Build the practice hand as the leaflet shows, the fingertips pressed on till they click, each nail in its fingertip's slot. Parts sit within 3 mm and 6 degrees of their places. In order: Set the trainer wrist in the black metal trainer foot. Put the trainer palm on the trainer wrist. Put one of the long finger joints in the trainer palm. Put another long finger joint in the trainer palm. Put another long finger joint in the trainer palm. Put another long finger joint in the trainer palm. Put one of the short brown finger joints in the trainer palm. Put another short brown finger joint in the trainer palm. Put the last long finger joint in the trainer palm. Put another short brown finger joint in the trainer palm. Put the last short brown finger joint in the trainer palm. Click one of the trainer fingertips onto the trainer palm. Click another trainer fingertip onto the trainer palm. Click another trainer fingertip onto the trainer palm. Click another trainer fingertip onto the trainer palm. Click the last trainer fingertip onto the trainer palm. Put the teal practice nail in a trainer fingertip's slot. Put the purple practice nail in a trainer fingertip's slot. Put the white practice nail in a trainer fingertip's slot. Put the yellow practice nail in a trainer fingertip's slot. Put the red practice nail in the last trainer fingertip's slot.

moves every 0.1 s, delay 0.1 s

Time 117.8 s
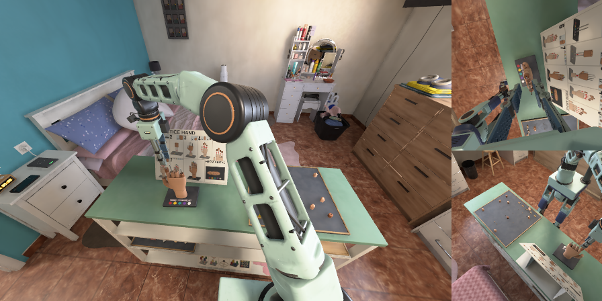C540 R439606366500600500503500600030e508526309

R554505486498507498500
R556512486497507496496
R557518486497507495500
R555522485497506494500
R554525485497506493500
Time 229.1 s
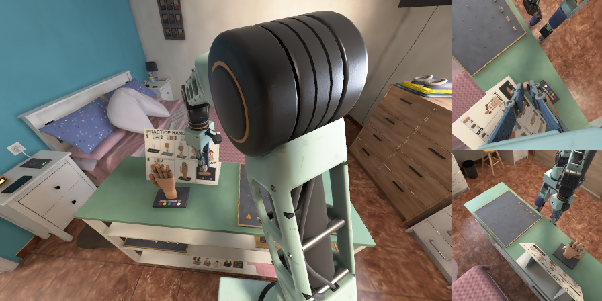C540 R471607361500600500465500406017e507513285

R445482510500481501500
R442490510500483501500
R446498509500486501500
R452504508500488501500
R464509506500491501500
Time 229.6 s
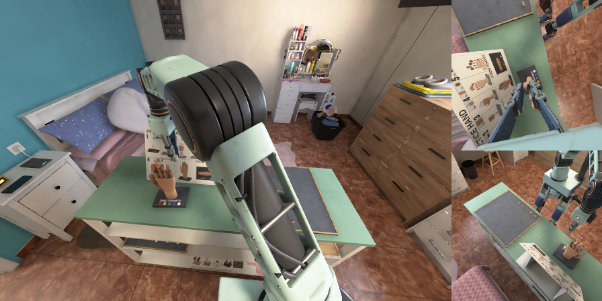C540 R440602366500600500495500400016e493524295

R477512504501495501500
R487514503501497501500
R495513501
R499509500
R500503500
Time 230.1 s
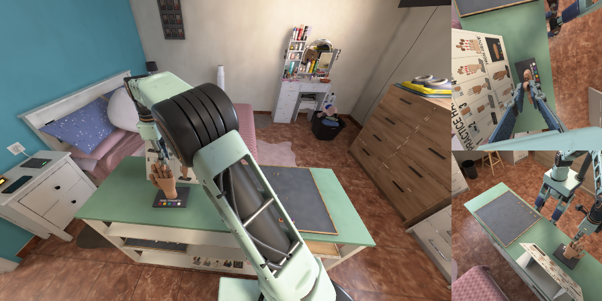C540 R435608367499600500499500400016e489528298

hold
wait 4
R500506500
R500513500
R500518500
R500519500
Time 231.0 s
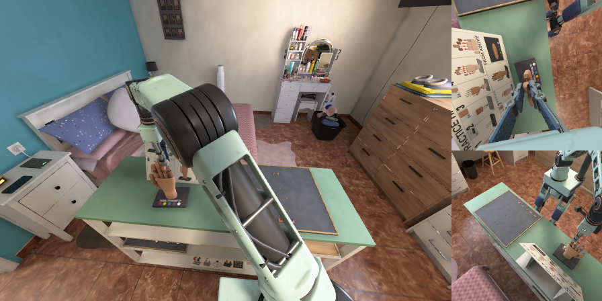C540 R435612367499600500499500400016e488529298

R500514500
R500509500
R500506500
R500505500
R500503500
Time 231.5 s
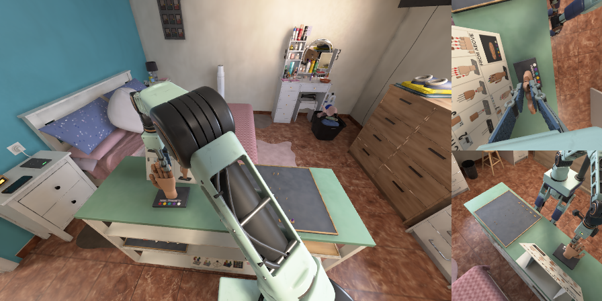C540 R435618367499600500499500400016e487530299

hold
hold
R500506500
R500509500
R500512500
R500513500
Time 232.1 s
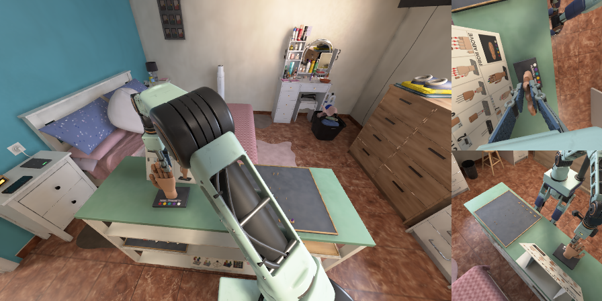C540 R435619367499600501499501400016e487530299

R500512500
R500509500
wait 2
R499505500
R499501500499501500513
R500500500
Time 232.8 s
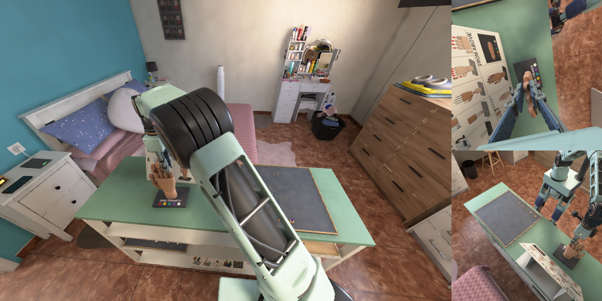C540 R435620367499600500498500400018e487530299

hold
hold
R500499501
R500493500
R500486500
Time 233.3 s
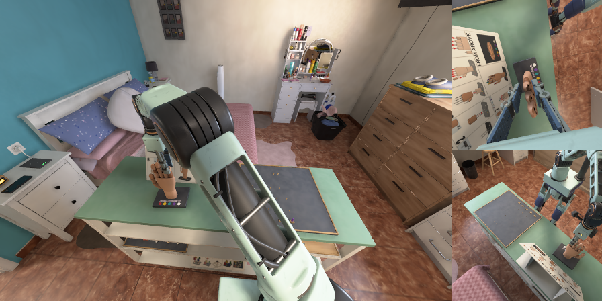C540 R436619367499600500498500400030e488530299

R500475500500500499500
R500468500
R501469499
R506474499
R518482496
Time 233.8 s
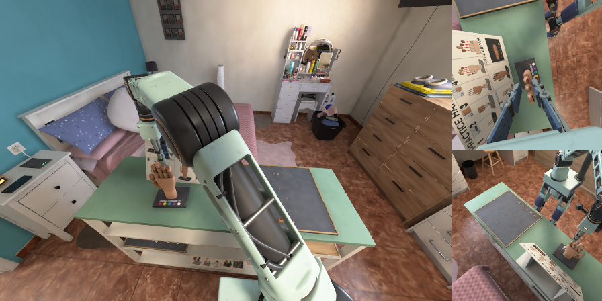C540 R437604367500600500498500400030e490527297

R531489492
R543497489
R550504487500501500486
R554512486
R552518486499501499500
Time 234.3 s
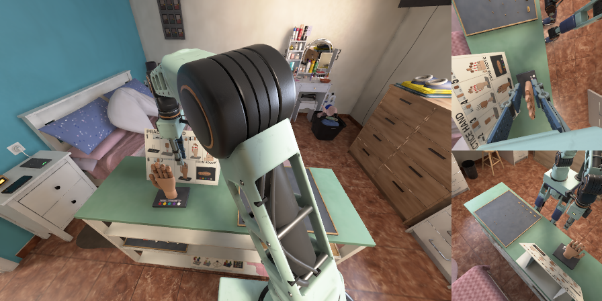C540 R460604361499600501497501400017e504514287

R551523486499501499500
R548526487
R549529487500501499500
R547530487
R546530487500501500500
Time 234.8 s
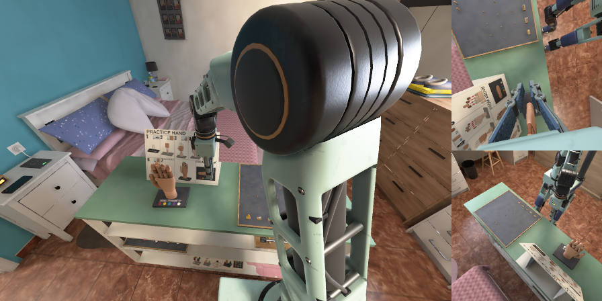C540 R487619354500600501496501400016e515509281

R547530487
R548530488500501500500
R548531487
R547530487500501499500
R548530487
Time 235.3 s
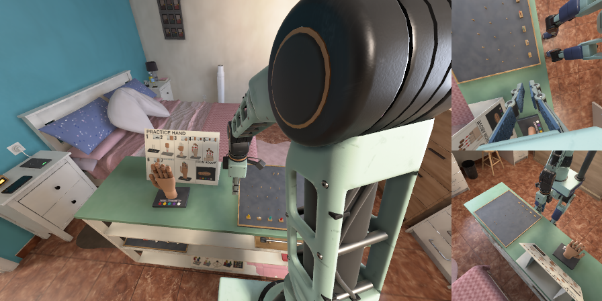C540 R513636347499600501494501400016e522508282

R548531487500501500500
R547531487500501500500
R547530487
R546529488500501499500
R540526489
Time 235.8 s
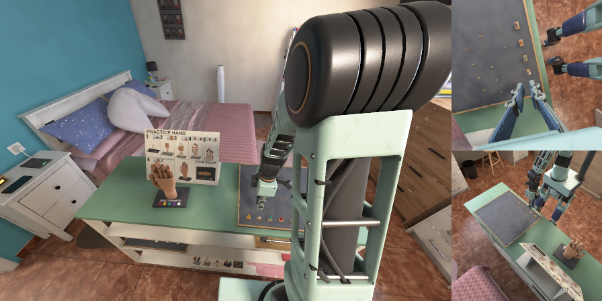C540 R539653340499600500492500400016e528511292

R532521491
R522514493
R514509496
R507504498
hold
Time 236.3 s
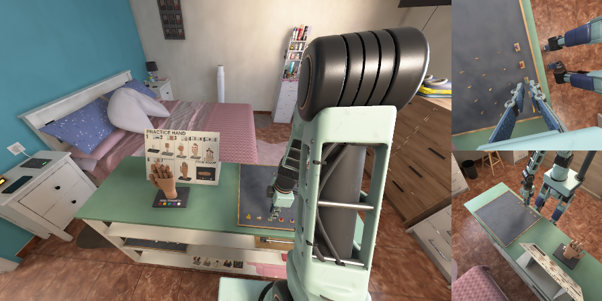C540 R551660337500600501492501400016e534514298

R500500500500501500500
hold
R500500500500500500500
hold
hold
R500507500
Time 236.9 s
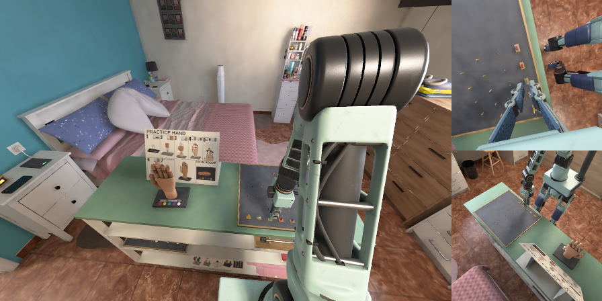C540 R551660337500600501492501400016e534514298

R501514501
R501518501
R500518500
R500513500
R500507500500500500484
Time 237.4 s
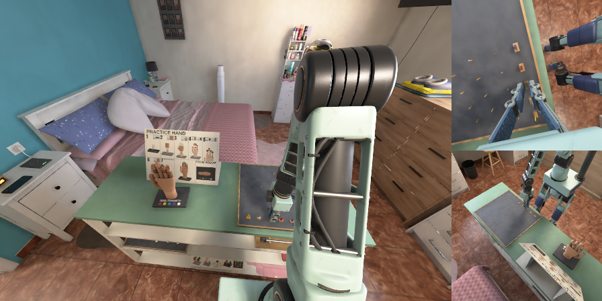C540 R551669337500600500492500400016e536519306

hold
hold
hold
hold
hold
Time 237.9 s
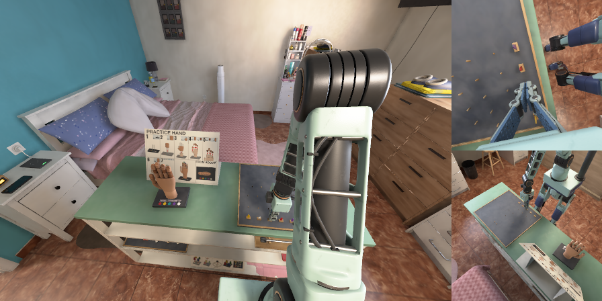C540 R551669337500600500492500400001e536519307

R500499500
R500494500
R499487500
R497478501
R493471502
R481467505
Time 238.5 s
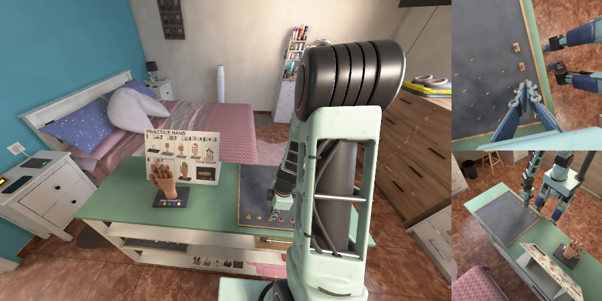C540 R550662338499600501492501400003e533514298

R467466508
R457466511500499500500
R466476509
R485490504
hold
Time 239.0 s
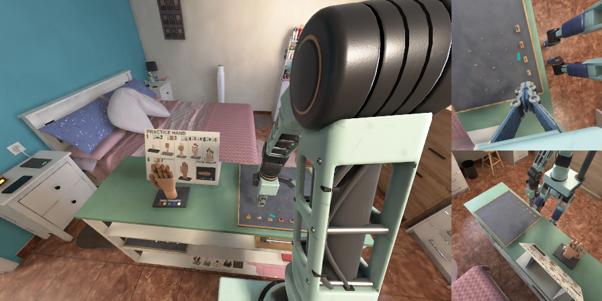C540 R534646341500600501493501400000e526509286

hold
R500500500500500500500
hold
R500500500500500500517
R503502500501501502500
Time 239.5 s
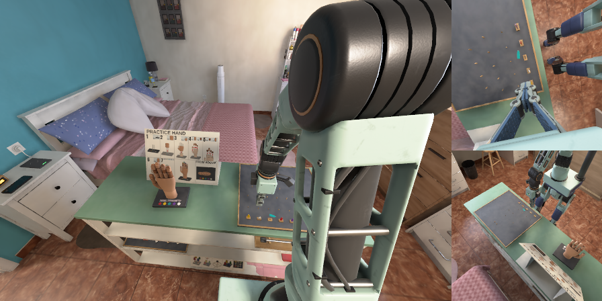C540 R534646342500600501493501400000e526509286

R507505501502503505500
R513509502503504509500
R518512503503506513500
R525516503504508517500
R529519504504510520500e541515528
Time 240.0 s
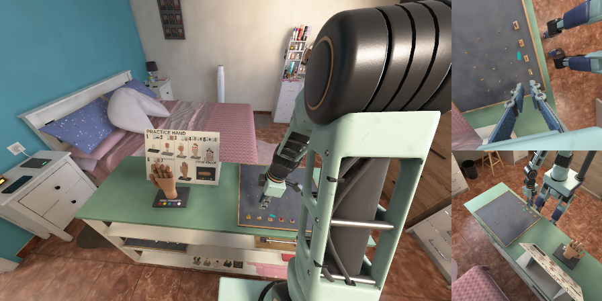C540 R540651343484599505485503401017e537511293

R530520505504510521500e545521531
R528521506504509520500e550526530
R522523504503507515500e545526525
R513523502502504509500e533523520
R505519500501502504500e519517513
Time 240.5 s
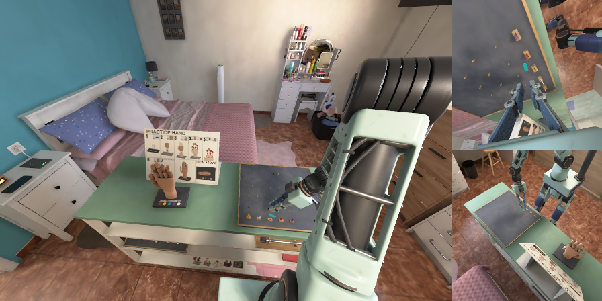C540 R554662345454587516468500405017e560524308

R502514500501501501500e509510508
R500507500
hold
R500500499
hold
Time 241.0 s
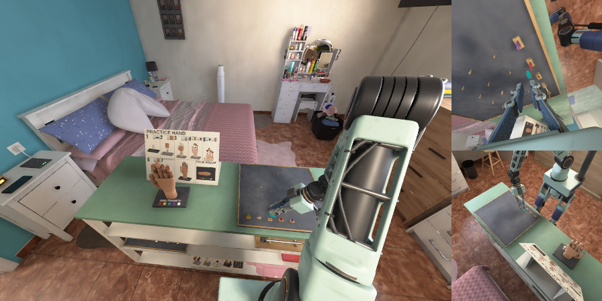C540 R555667345452586517467501406017e563527310

hold
hold
hold
R500505500
R500510501
R501511501
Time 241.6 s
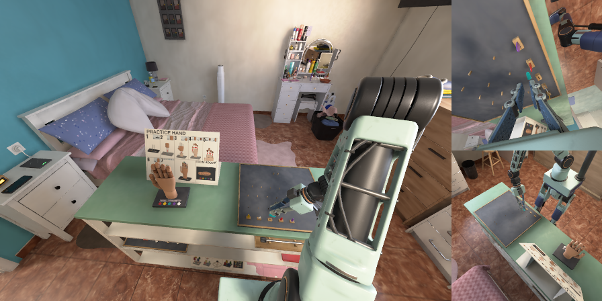C540 R555669345452586517467501406017e564529311

R501509500500499499500
R500506500
R499504500
hold
hold
R501502503
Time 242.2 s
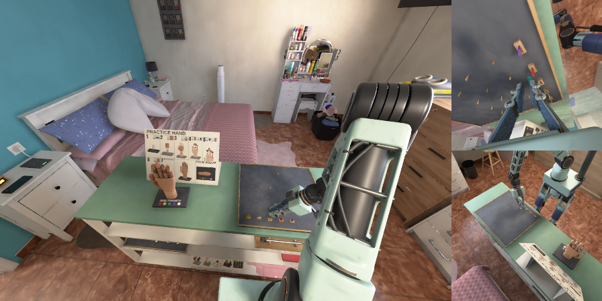C540 R555672345453586517468501405017e565530313

R502502505
R502502507
R502502507
hold
R501502502
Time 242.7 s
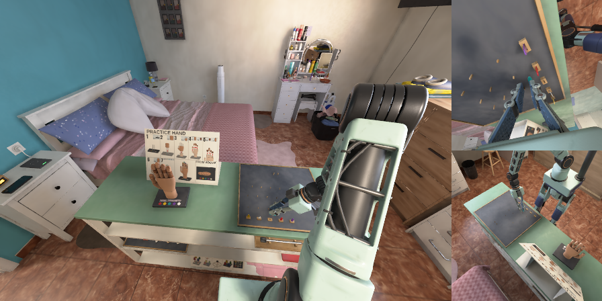C540 R556672348452586516468500405017e564531314

R501500501
R500498500
R499497497
R498497495
R498498494
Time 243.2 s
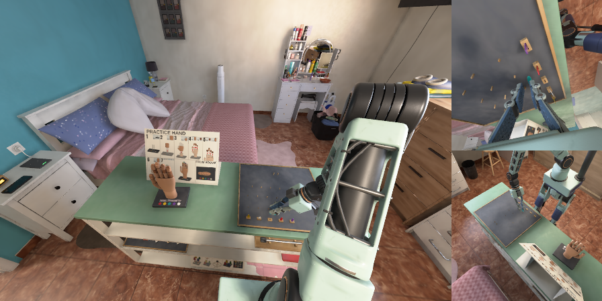C540 R556671347453586517468501405017e564530313

R497498494
R498499496
hold
hold
hold
hold
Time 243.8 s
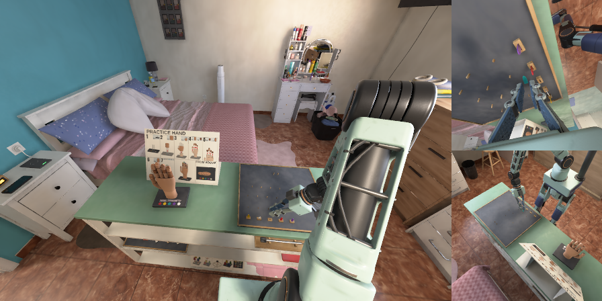C540 R555671345453586517468501405017e564529312

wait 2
R500503500
R500507500
R500507500
R500504500
hold
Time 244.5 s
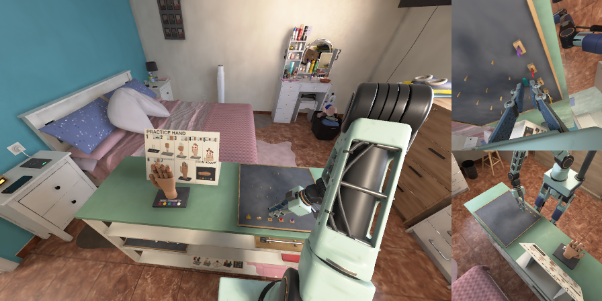C540 R555672345452586517468501405017e565531313

hold
R500503500499500500492
hold
R500503500500500500493
hold
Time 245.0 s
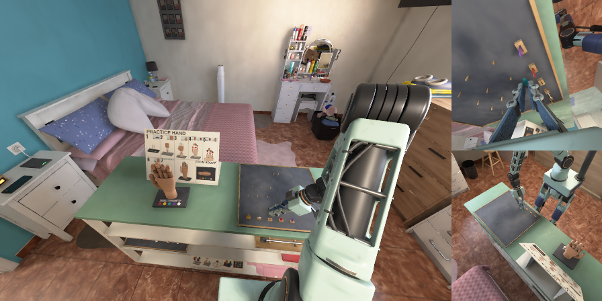C540 R555673346452586517468501405010e565531313

R499503499
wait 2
R499501499
R499500499
R500498500
R500495500
R500494500
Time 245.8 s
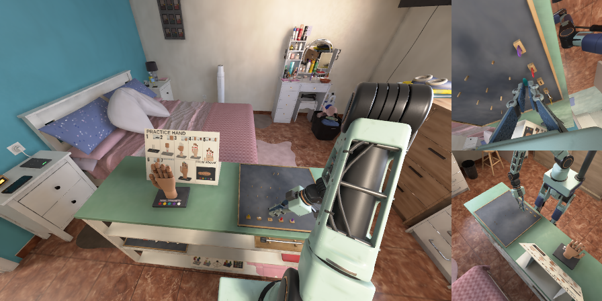C540 R555671345452586517468501405010e564530312

R500495500
R500497500
hold
hold
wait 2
R499496500500499499500
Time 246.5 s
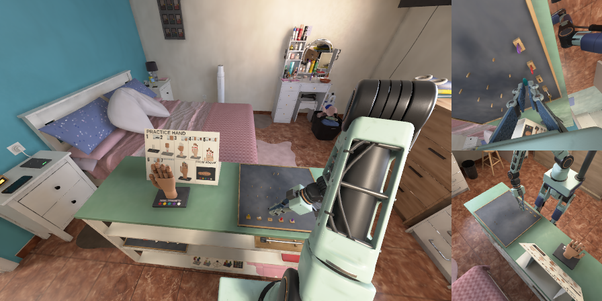C540 R555670345452586516468501405010e564529312

R497493499500498498500
R494495496499497495500
R492499495499496493500
R491500495499495493500
R491500494498495493500
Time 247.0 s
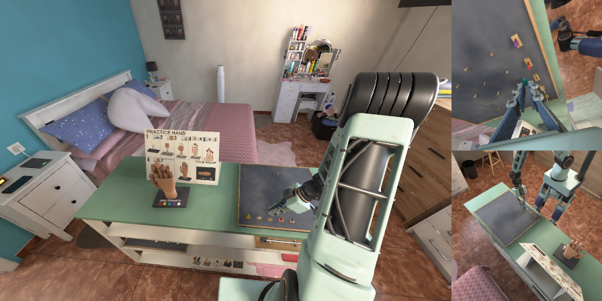C540 R552668344459590513473502404010e557524309

R491500494498495493500
R491500494498494492500
R491500494498494492500
R490500495498494493500
R491500495498495493500
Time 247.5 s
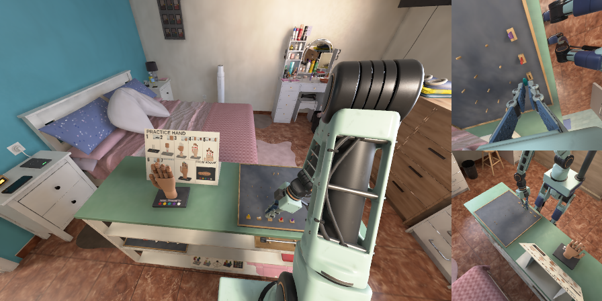C540 R547668340471595507484502401010e546521308

R492501495498495493500
R494502496499496495500
R496502498499498497500
R497503498499499499500
R498504499499499499500
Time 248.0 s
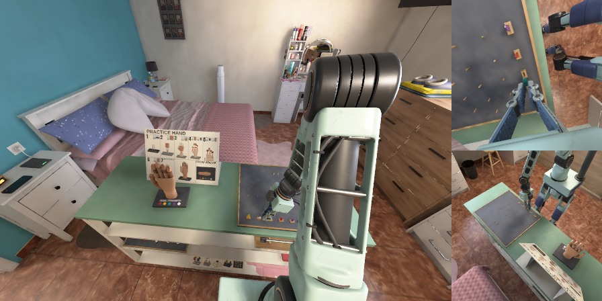C540 R544669338479598503491501400010e540520308

R500503499500499499500
R500501500
hold
hold
hold
hold
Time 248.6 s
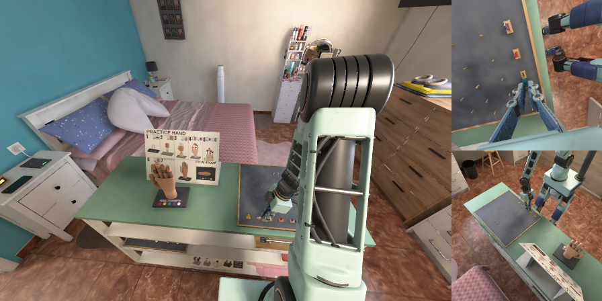C540 R543670338480598502492501400010e540520309

hold
R499502500
R499504500500500501500
R500504500
R500503500
R500502500
R500502500500500500507
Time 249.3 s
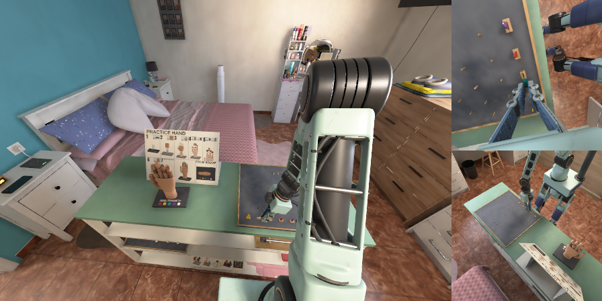C540 R543672338479598502492501400010e541522310

hold
hold
hold
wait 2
R500499500
R500497500
